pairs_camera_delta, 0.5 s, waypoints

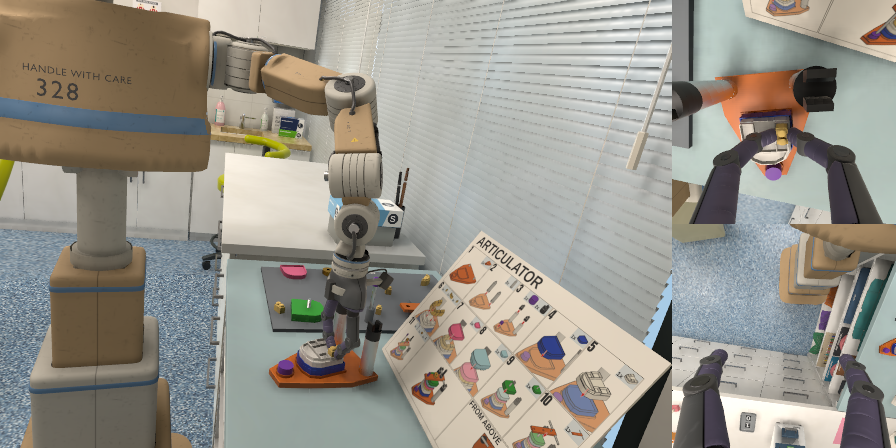R -560 -205 644, -15 94 30, 93 3 36, 126, tips 0 -74 146, 0 74 147. L 0 215 829, -14 94 32, 48 35 -80, 8, tips 0 10 145, 0 -14 145. Base. Camera 509, 15 -94 -30

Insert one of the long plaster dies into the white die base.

R: position x=+1 y=+0 z=+0 rotation rx=+0.0 ry=+0.0 rz=+0.1 | L: position x=+2 y=-25 z=-4 rotation rx=-1.2 ry=+3.7 rz=+1.2 grip=+28 thumb thumb_x=+0 thumb_y=+15 thumb_z=+1 index index_x=+0 index_y=-12 index_z=+1 | base forward=+0 left=+0 turn_left=+0.0
